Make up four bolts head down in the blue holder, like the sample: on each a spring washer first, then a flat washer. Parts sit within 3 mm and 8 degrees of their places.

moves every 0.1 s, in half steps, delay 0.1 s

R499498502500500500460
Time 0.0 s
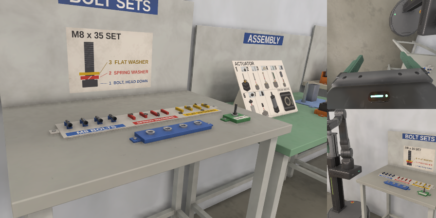C516 R456489261500600500431500572110e382409313

R499502515498504499460
R500508534496510498460
R502516562494516495500
R503522585492522494460
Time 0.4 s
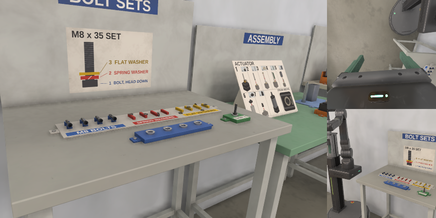C516 R456490266501600498434502576095e381409315

R504524597490526493460
R505526599491528491460
R504528601492528489477
R504528601492528489500
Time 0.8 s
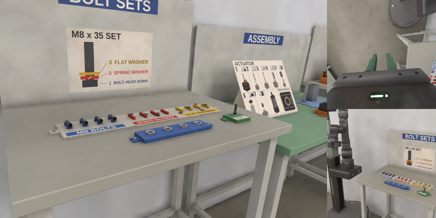C516 R457496284505599491449510585026e373407321

R505526602492530489500
R506526600493530487500
R505528599493528487500
R505528599495526488500
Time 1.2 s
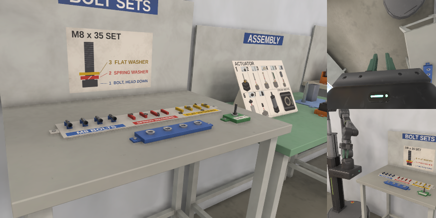C516 R458502306511598483470520593022e368407323

R506528600496528487500
R505528599496528487500
R504526601496528487500
R506528600495526484500
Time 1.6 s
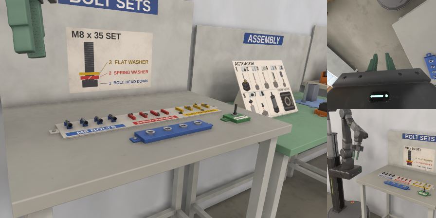C516 R460508331517595474495527596022e371407327

R506528600495526484500
R505528599497528485500
R506528600498526483500
R506528600498526483500
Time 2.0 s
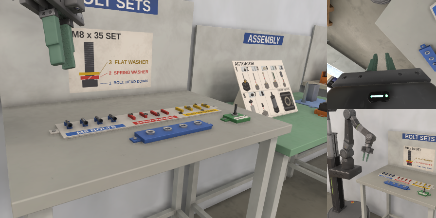C516 R461515353522592466518530594022e380409336

R506528600498526483500
R506528598498526483500
R506528598499526481500
R506526598499524481500
